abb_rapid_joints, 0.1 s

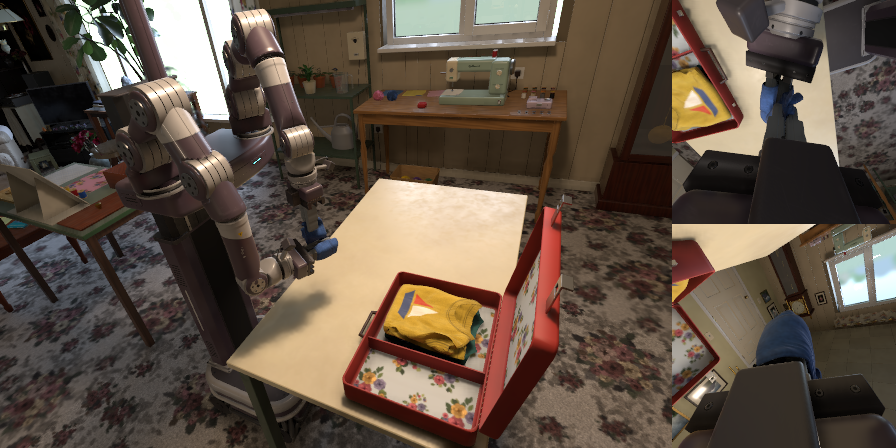R joints 9 51 86 40 -71 -86 -164, 416 -34 183, 47 88 -6, -85 47 24, 8. L joints -37 36 18 95 1 32 -82, 391 -60 261, -1 0 -100, -88 47 1, 6. Torso joints 842. Base. Camera 854 -727 770, -42 73 -54, 89 44 -11
T_ROB_R: MoveAbsJ [9.2,51.0,86.5,39.9,-70.9,-85.9,-163.9], vmax, fine, tool0;
T_ROB_R: g_MoveTo 7.8;
T_ROB_L: MoveAbsJ [-36.8,36.4,17.8,94.5,0.5,31.6,-81.7], vmax, fine, tool0;
T_ROB_L: g_MoveTo 5.8;
Set_torso [842.5];
Set_base [0.0,0.0,0.0];

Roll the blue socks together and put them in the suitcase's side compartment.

T_ROB_R: MoveAbsJ [9.2,51.5,86.5,39.3,-70.9,-86.1,-164.9], vmax, fine, tool0;
T_ROB_R: g_MoveTo 0.0;
T_ROB_L: MoveAbsJ [-36.5,38.1,17.1,92.4,0.5,32.4,-82.1], vmax, fine, tool0;
T_ROB_L: g_MoveTo 4.1;
